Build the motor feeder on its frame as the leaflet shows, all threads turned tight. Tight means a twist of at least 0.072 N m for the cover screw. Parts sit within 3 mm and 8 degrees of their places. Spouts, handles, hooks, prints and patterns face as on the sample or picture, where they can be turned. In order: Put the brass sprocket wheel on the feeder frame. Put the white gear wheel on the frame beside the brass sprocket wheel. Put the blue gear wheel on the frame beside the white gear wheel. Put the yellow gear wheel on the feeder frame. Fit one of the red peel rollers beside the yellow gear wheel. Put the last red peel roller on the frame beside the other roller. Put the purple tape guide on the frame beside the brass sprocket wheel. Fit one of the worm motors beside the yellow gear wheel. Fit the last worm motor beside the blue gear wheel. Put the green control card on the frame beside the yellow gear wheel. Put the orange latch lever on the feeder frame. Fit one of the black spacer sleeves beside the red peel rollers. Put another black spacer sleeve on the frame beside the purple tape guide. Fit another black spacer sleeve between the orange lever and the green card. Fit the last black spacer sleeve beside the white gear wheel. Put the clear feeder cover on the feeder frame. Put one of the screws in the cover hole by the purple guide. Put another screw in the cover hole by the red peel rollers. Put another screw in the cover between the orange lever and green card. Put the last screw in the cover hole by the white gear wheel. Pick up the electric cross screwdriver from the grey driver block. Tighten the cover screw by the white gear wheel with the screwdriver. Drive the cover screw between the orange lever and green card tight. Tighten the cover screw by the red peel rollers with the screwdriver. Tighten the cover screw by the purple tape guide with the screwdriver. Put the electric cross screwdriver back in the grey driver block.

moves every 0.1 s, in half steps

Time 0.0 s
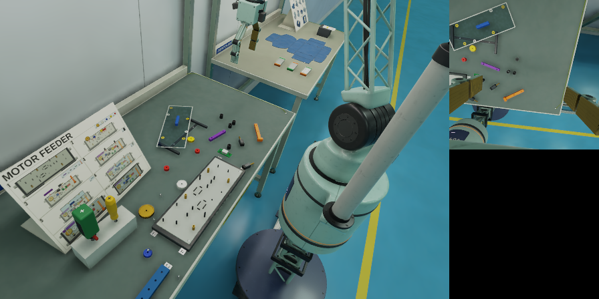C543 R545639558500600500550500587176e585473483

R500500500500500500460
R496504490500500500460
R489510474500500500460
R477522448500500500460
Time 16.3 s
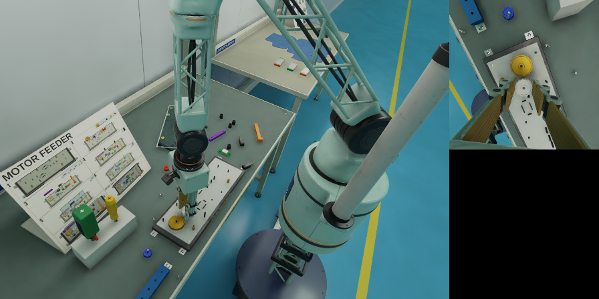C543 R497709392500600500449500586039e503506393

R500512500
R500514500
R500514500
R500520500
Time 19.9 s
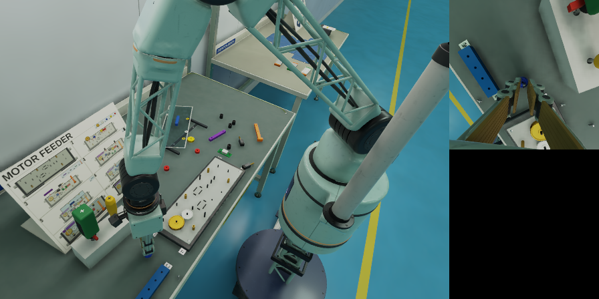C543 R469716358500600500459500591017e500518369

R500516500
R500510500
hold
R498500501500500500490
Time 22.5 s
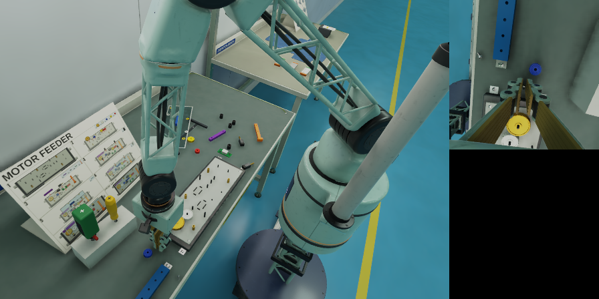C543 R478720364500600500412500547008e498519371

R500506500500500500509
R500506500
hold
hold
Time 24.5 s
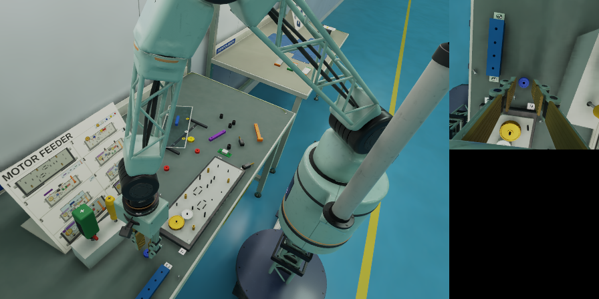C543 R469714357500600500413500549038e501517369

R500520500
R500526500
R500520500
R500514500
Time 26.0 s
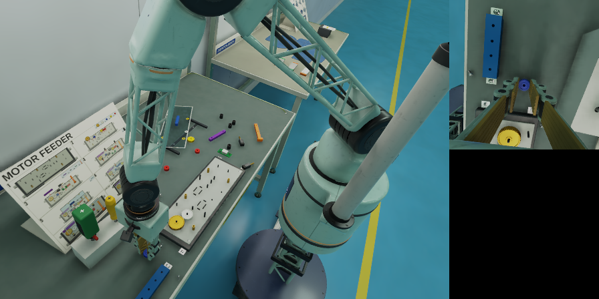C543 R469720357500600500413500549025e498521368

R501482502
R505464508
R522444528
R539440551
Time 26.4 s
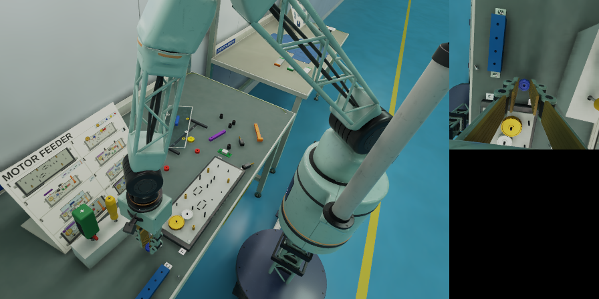C543 R472712361499600500413499549025e502515370

R554452572
R563470583
R568490590
R570492590
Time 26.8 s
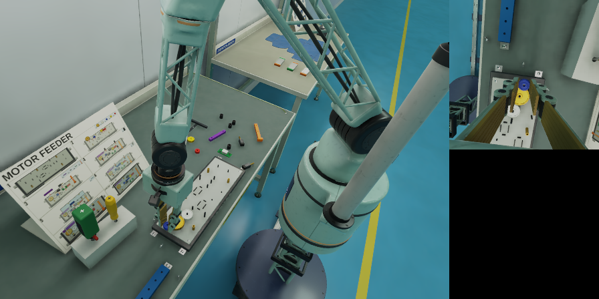C543 R483706375498600499413499549025e506505382

R570496590
R568496587
R563500579
R554506568
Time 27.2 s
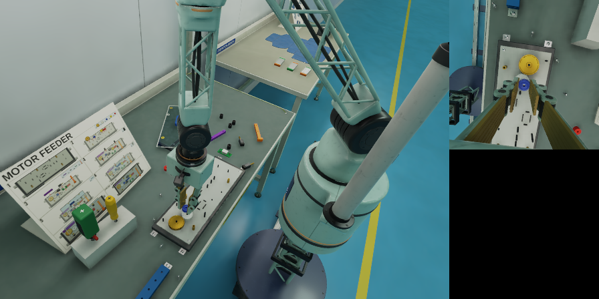C543 R498705395498600499413499549025e507503395

R537512548
R520516528
R507512512
R500506504
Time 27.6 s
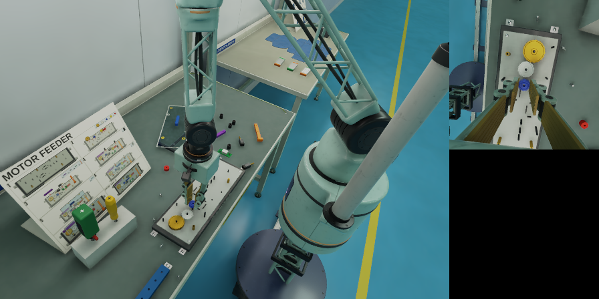C543 R502708400500600500413500549025e504505400

hold
hold
hold
hold
R500506500
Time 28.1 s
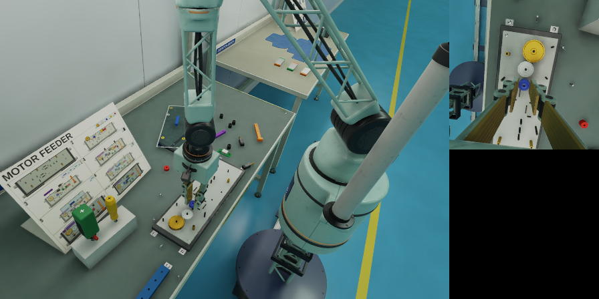C543 R502707400500600500413500549025e504505400

R500512500
R500516500
R502516499
R500520500
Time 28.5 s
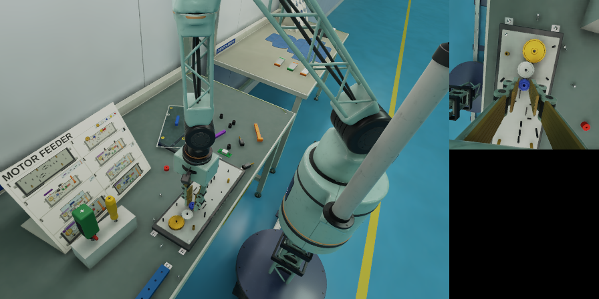C543 R502710400500600500413500549025e501508400

R500524500
R498520501
R500510500500500500510
R500504500500500500506
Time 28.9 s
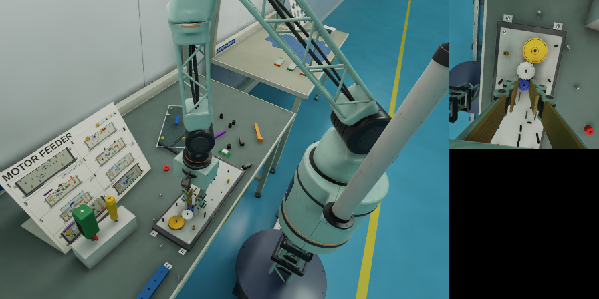C543 R502714400500600500413500549025e498511399

hold
hold
hold
hold
hold
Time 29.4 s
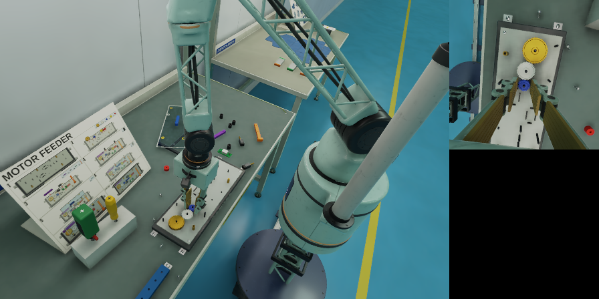C543 R502714400500600500413500549032e498512399

hold
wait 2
R500488500
R500474500
R501456502
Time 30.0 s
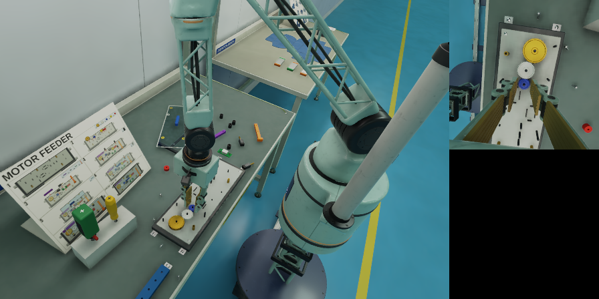C543 R502711400500600500413500549031e500509400

R500450500
R500458500
R499472498
R500488500
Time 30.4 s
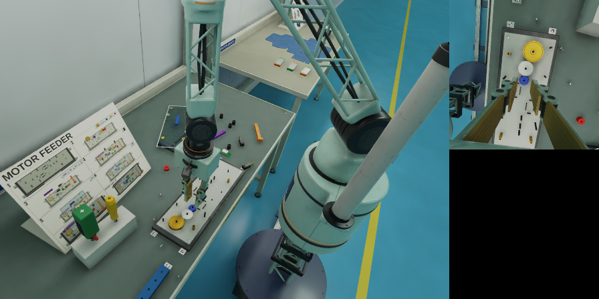C543 R502703400500600500413500549031e507501401

R500496500
hold
hold
hold
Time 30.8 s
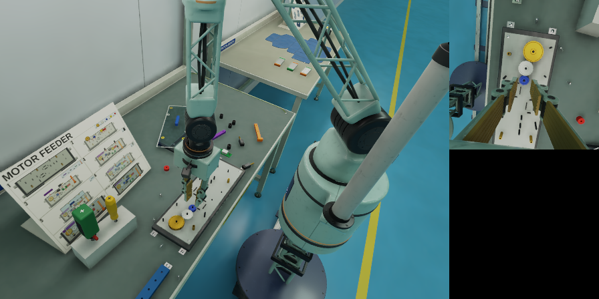C543 R502703400500600500413500549031e508500401

B500497500
B500490500
B500482500
B500475500
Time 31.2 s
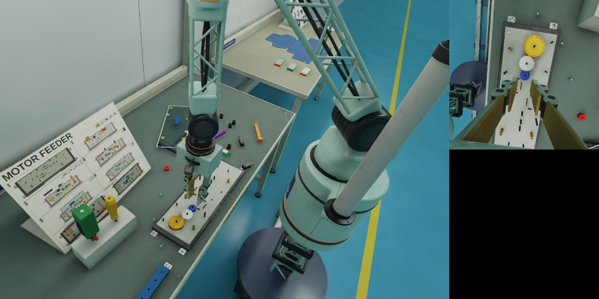C543 R504703404500600500413500549031e510500403

B500469500
B500462500
B500456500
B500450500
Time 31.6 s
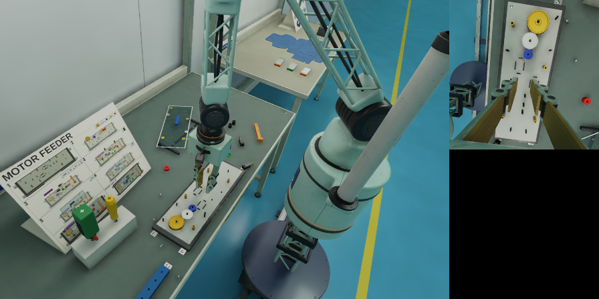C543 R512703418500600500413500549031e517500416

B500445500
B500441499
B500437499
B501433500
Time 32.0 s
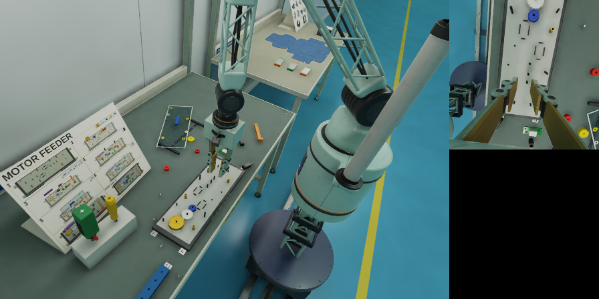C543 R525703440500600500413500549031e529500437

B501431500
B500428500
B500428499
B500427500
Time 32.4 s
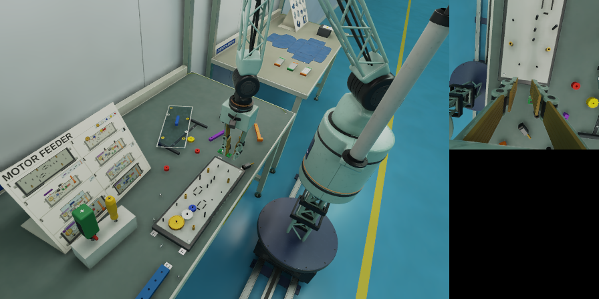C543 R539703465500600500413500549031e543500463

B500428500
B501428500
B501431499
B500434499
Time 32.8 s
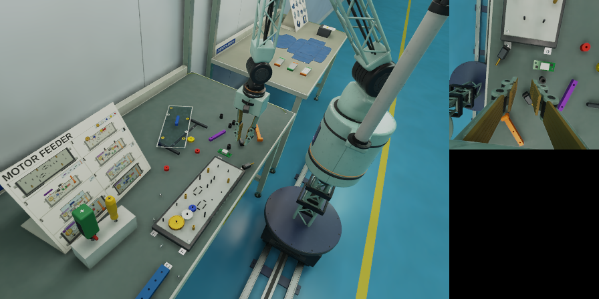C543 R553703491500600500413500549031e557500488

B500437500
B500441500
B500446500
B500451500
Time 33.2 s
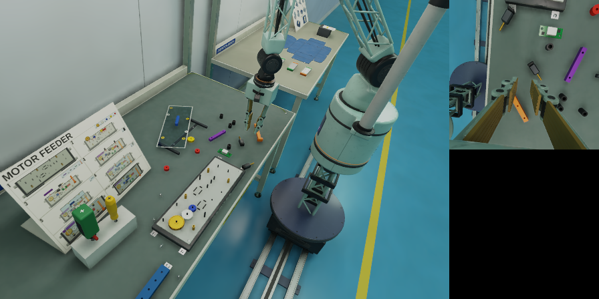C543 R564703509500600500413500549031e570500510

B501456500
B501462500
B500469500
B499476500
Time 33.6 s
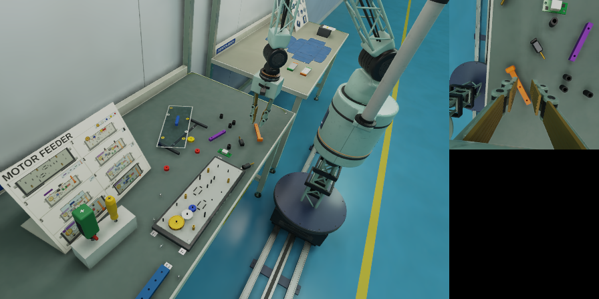C543 R573703524500600500413500549031e578500524

B500484500
B501491500
hold
hold
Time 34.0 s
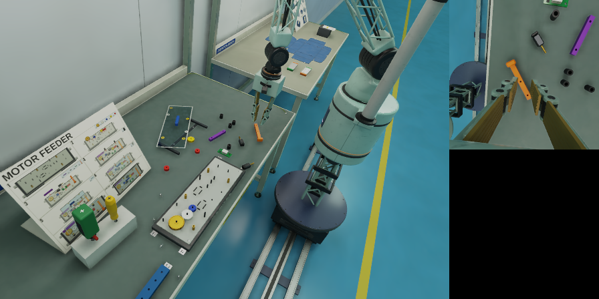C543 R574703527500600500413500549031e580500528

hold
hold
hold
R491490496500504500512
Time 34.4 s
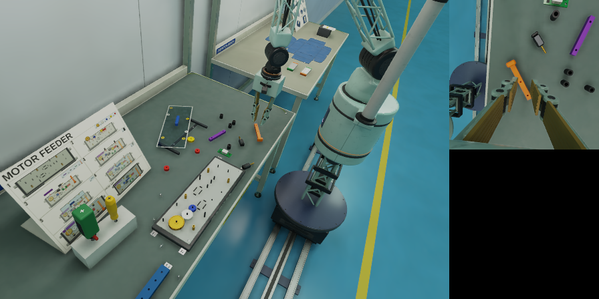C543 R574703527500600500413500550031e580500528

R476480491500512500500
R444480483500522500500
R415492473500532500500
R395506467500536500500
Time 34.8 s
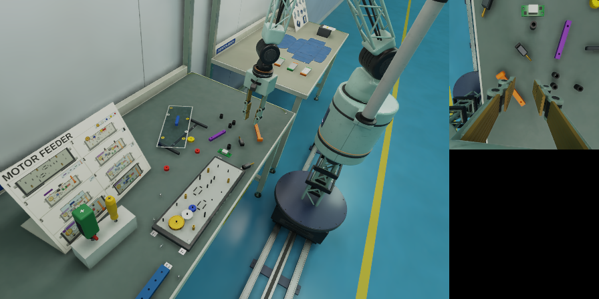C543 R561700523500600500423500564043e582499526

R390512463500536500500
R387516462499538503500
R387518462499540503500
R390518463499540503500
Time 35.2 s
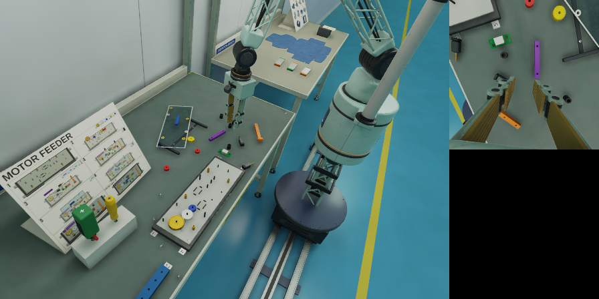C543 R541703516502600500441501581043e576506522

R388518464499540503500
R388516464499540506500
R388516464499540506500
R387520462499538506500
